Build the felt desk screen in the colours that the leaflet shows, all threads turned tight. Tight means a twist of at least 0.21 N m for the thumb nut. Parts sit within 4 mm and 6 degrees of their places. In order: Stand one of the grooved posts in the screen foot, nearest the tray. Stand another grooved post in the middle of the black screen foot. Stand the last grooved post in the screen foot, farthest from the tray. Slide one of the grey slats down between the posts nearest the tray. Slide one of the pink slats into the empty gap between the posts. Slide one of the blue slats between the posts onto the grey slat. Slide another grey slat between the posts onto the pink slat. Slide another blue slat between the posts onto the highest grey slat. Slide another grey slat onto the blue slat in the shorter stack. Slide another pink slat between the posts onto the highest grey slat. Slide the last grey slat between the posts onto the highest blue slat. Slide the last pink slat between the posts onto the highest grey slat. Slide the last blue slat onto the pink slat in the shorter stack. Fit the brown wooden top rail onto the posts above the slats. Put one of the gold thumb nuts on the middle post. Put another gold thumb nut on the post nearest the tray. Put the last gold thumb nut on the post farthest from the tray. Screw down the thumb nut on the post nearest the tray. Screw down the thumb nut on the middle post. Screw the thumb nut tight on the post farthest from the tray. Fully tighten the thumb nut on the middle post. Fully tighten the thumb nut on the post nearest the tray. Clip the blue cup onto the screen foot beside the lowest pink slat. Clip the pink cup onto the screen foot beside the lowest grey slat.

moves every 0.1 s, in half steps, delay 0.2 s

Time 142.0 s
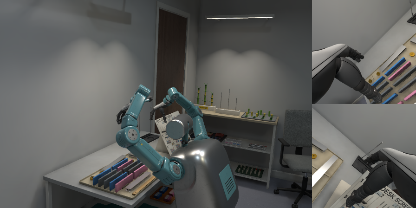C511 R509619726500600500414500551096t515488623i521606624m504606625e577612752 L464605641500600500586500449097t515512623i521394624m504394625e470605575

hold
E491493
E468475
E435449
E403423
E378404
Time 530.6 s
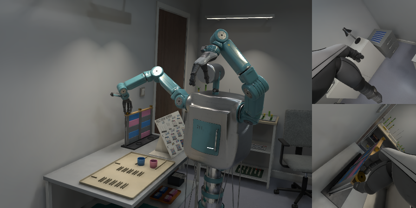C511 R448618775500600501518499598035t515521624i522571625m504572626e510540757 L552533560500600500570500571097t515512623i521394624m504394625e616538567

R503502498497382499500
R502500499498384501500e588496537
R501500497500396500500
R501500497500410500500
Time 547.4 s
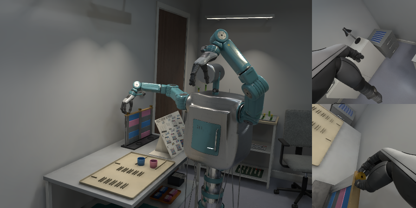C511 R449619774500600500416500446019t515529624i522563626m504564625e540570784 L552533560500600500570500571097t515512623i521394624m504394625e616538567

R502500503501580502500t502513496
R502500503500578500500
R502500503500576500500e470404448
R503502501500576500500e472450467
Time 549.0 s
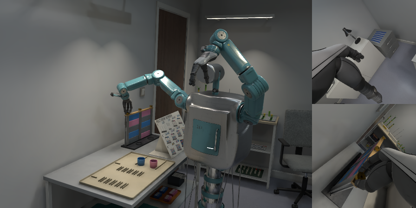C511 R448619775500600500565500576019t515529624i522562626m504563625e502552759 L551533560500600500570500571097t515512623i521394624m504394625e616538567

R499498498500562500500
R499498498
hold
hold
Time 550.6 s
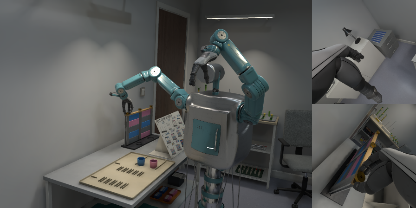C511 R448618775500600501535499594036t515521624i521573625m504571625e507538754 L552533560500600500570500571097t515512623i521394624m504394625e616538567

R502500499500392500500
R502500499500392500500m500501500
R502500499500392500500
R502500499498394501500
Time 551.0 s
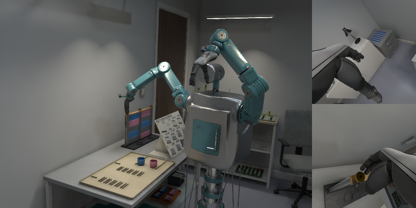C511 R449618775500600501448500586036t515522624i521573625m504572625e525533761 L552533560500600500570500571097t515512623i521394624m504394625e616538567

R500500500500406500500
R499500503500420500500e552554551
R498500501500426500500e552590567
R500500500500426500500
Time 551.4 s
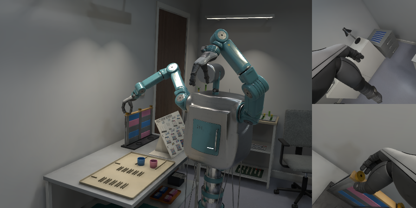C511 R449618775500600500406500533036t515522624i521573625m504573625e538540771 L552533560500600500570500571097t515512623i521394624m504394625e616538567

R500500500500426500500
R500500500500424500500
R500500500500418500500
R500500500502414499500
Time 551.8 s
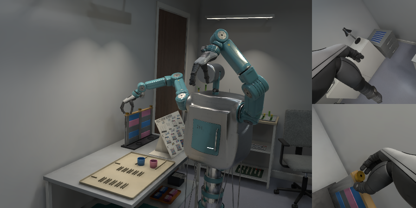C511 R449618775500600500401500487036t515522624i521573625m504573625e543562782 L552533560500600500570500571097t515512623i521394624m504394625e616538567

R500500500503410501500
R499500503501404502500
R498500501500414500500
R500502500500442500500
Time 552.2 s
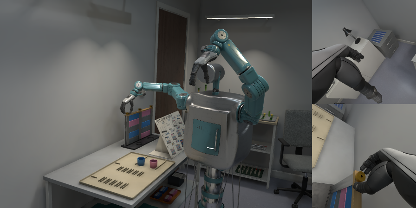C511 R449618775500600500428500431036t515522624i521573625m504573625e532576783 L552533560500600500570500571097t515512623i521394624m504394625e616538567

R501504502502470499500
hold
R500500500502498499500
hold
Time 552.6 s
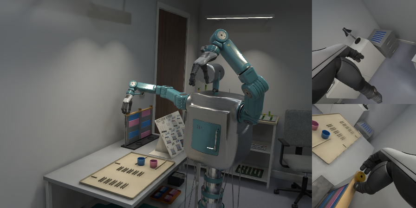C511 R449619775500600499458499409036t515522624i521573625m504573625e523577780 L552533560500600500570500571097t515512623i521394624m504394625e616538567

hold
Rt500505500i500495500m501495500
R500500500500502500500
Ri500495500m500495500
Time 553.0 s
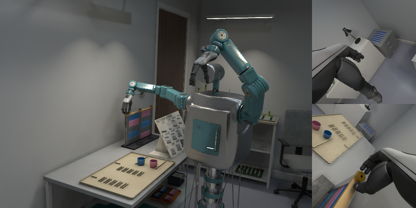C511 R449619775500600500458500409036t515522624i521573625m504572625e523577780 L552533560500600500570500571097t515512623i521394624m504394625e616538567

R500500500500504500500t500504500i500495500m500495500
R500500500500506500500t500503500i500495500m500495500
R500500500500512500500t500504500i500498500m500495500
R500502500500522500500t500499500m500499500
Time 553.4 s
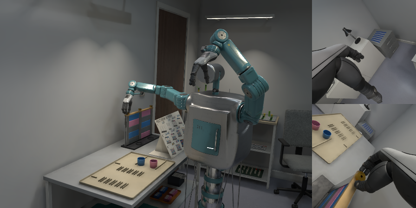C511 R449619775500600500456500410023t515528624i521566626m504565625e524577781 L552533560500600500570500571097t515512623i521394624m504394625e616538567

R503502501500534500500t500505499i500496499m500499499
R503502501500560500500t501511497i499492498m500498499
R500500500500584500500t502514496i499490497m500496498
R502498499500592500500t503514496i499490497
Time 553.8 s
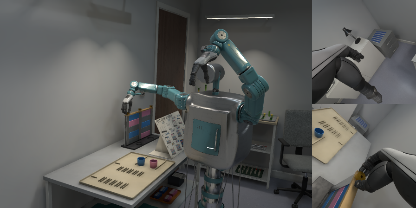C511 R449619775500600500439500421022t515528624i521565626m504564625e532576783 L552533560500600500570500571097t515512623i521394624m504394625e616538567

R500500500500590500500m500496498
R500500500500586500500i500489497e532404479
R500498500501582502500
R500498500501576502500
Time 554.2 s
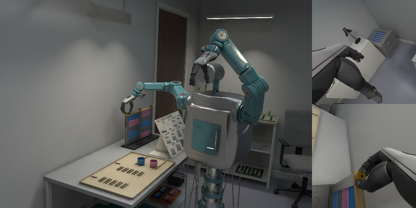C511 R449619775501600500403501474019t515530624i521565625m504564625e543561782 L552533560500600500570500571097t515512623i521394624m504394625e616538567

R499498498500574500500e469400446
R501500497500576500500e467440461
R499500498500584500500e468488488
R500500500500592500500
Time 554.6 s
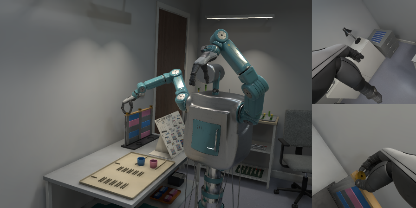C511 R449619774501600501407500536019t515530624i522565625m504564624e538542773 L551533560500600500570500571097t515512623i521394624m504394625e616538567

R498498501501602502500
R498498501501606502500
R498498501500608500500
R498498501500608500500
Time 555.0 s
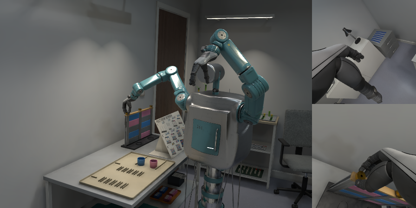C511 R449619774500600500445500583019t515530624i522565625m504563624e526541769 L552533560500600500570500571097t515512623i521394624m504394625e616538567

R498498501500608500500
R498498501500606500500e423536470
R498498501500606500500
R501498502502606499500e433538462
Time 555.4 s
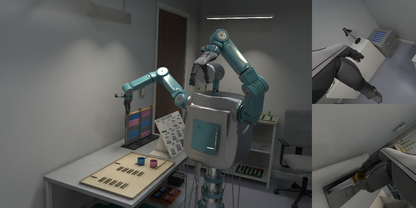C511 R448619774500600500521500598019t515530624i522564625m504563624e509547762 L552533560500600500570500571097t515512623i521394624m504394625e616538567

R501498502500606500500e433524446
R501498502500598500500e439518441
R500498500500560500500
hold
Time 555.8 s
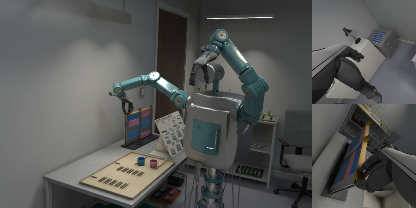C511 R448619775501600500583500555019t515529624i522564625m504563624e495553752 L551533560500600500570500571097t515512623i521394624m504394625e616538567

R500498500500502500500
hold
hold
R501498502t503510498i499492498m500498500e500494496
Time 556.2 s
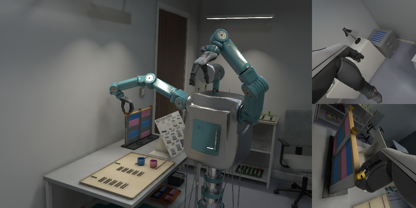C511 R448619775501600500592499540019t515529624i522564625m504563624e493555751 L552533560500600500570500571097t515512623i521394624m504394625e616538567

R501498502501498502500t501504499i499497499m500499500e500488491
R500498500501494502500t500499500i500501500m500501500e500486491
R500496500500490500500t500499500i500501500e502486492
R500496500500478500500t500498500i500502500m500502500e507478496
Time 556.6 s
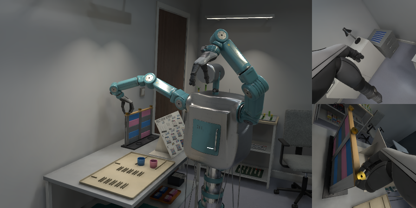C511 R448619775500600500591500541020t515529624i522565626m504563625e493553750 L552533560500600500570500571097t515512623i521394624m504394625e616538567

R500498500500462500500t500498500i500502500m500503500
R500498500500430500500t500494500i500506500m500506500
R500500500500400500500m500506500
R502500499500386500500
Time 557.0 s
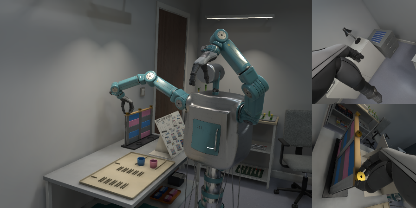C511 R448618775500600500580500560025t514526624i522568626m504566625e497546750 L552533560500600500570500571097t515512623i521394624m504394625e616538567

R502500499500386500500t501498500i499501500m500503501
R502500499500386500500
R502500496497384499500
R502500496497384499500
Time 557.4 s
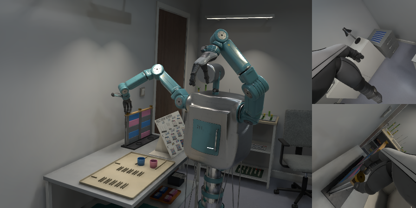C511 R448618775500600501499499600035t515521624i521572626m504572625e512535755 L552533560500600500570500571097t515512623i521394624m504394625e616538567

R502500499500388500500
R502500499500398500500
R502500499498408501500
R500500500498414501500
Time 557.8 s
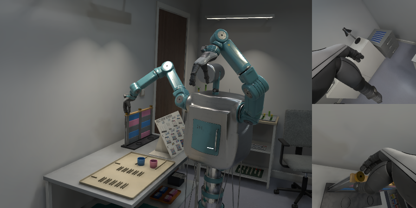C511 R449618774500600500433500574036t515521624i521572626m504572626e530534764 L552533560500600500570500571097t515512623i521394624m504394625e616538567

R499500503501420502500e554566559
R499500503501424502500e549600571
R500502500500424500500
R500500500500420500500
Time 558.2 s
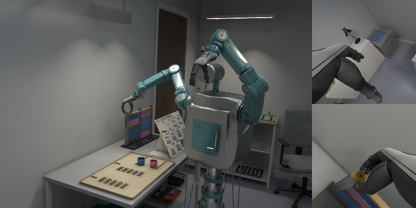C511 R449618775499600500403499522036t515521624i521572626m504572626e542547776 L552533560500600500570500571097t515512623i521394624m504394625e616538567

R500500500502416499500
R500500500502414499500
R498500501500410500500
R499500503501404502500
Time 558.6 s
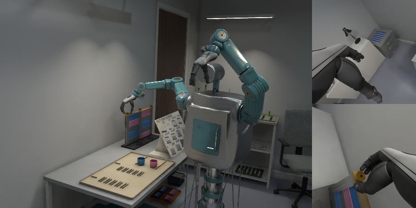C511 R449618775500600500406500465036t515521624i521572626m504572626e541569784 L552533560500600500570500571097t515512623i521394624m504394625e616538567

R499500503501400502500
R500498500502400499500
R500500500502420499500e411498465
R500504500502450499500
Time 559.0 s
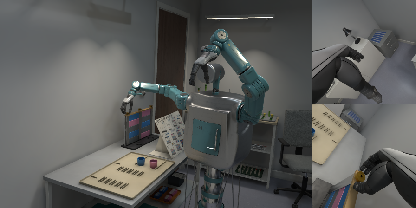C511 R449618775499600499451499413036t515521624i521572626m504572626e523577780 L552533560500600500570500571097t515512623i521394624m504394625e616538567

R501504502502478499500
R501502502502492499500
hold
hold
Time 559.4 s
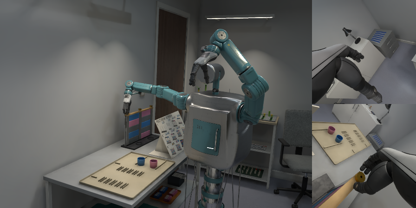C511 R449619775500600499482499402036t515521624i521572626m504572626e515577777 L552533560500600500570500571097t515512623i521394624m504394625e616538567

Rt500501500i500498500m500498500
R500500500500504500500t500505500i500494500m500494500
hold
R500500500500504500500i500494500m500494500
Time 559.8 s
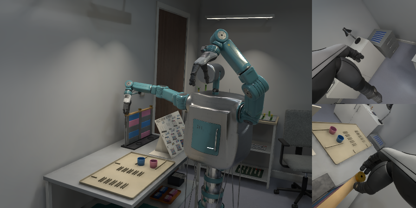C511 R449619775500600499481499402033t515522624i521570626m504570626e515577777 L552533560500600500570500571097t515512623i521394624m504394625e616538567

R500500500500506500500t500504501i500493500m500494500
R501500502500512500500t500503500i500499499m500494499
R501500502500522500500t500504500i500500499m500494499
R501502502500536500500t500504499i500494499m501498499
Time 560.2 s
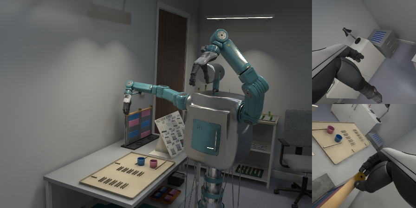C511 R449619775500600499474499403022t515527625i521566626m504563626e517577778 L552533560500600500570500571097t515512623i521394624m504394625e616538567

R501500502502566499500t501511497i500488497m501496498
R503500501502596499500t502518494i499484495m501494497
R503500501500604500500t503521493i499483495m500492497
R503500501499598503500e579440506
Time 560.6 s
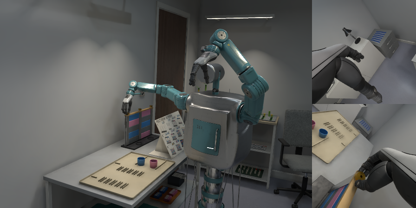C511 R449619775501600501429501430019t514529624i521564625m504563625e531574783 L551533560500600500570500571097t515512623i521394624m504394625e616538567

R503500501499590503500i499484495
R503500501500584500500
R503500501500580500500t504519494
R503500501500578500500
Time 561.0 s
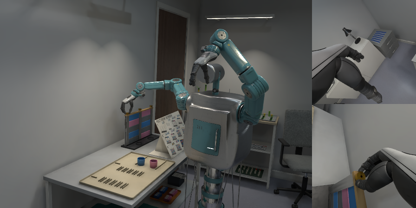C511 R449619775500600500402500480018t514530624i522564626m504562625e543559781 L552533560500600500570500571097t515512623i521394624m504394625e616538567

R503500501500576500500
R502500499500572500500
R502500499500572500500e444428426
R502502499500584500500e455474461
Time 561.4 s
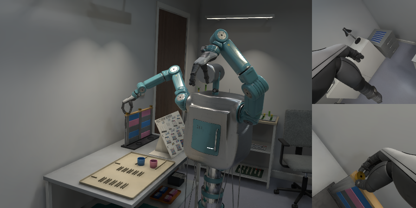C511 R449619775500600500408500539018t514529624i522564626m504562625e535535767 L551533560500600500570500571097t515512623i521394624m504394625e616538567

R502500499500590500500e459504489
R502500499502564499500t505520494e470512501
R502500499502528499500
hold
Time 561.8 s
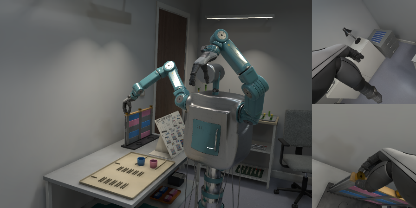C511 R449619775500600500438500579018t514529624i522563626m504562625e527533762 L551533560500600500570500571097t515512623i521394624m504394625e616538567

hold
R500500500500538500500
R500500500500578500500
R500500500500594500500
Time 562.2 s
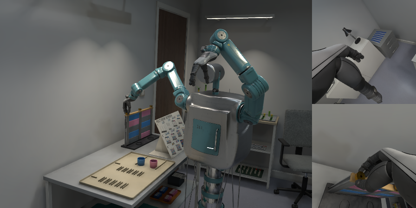C511 R449619775500600500455500589018t515529624i522563626m504562625e524533761 L552533560500600500570500571097t515512623i521394624m504394625e616538567

R500500500499588498500
R500500500499556498500t507517495i498486495m501495498
Rt508520494i498485495m501494498
R502500499500504500500t509521493m500493497
